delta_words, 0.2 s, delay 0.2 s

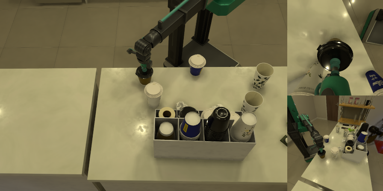R -53 1233 905, 0 100 0, 38 0 92, 40. Camera 1337, -4 85 52, 100 5 0

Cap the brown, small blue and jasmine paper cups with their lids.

R up 4 near 1 tipaway 0
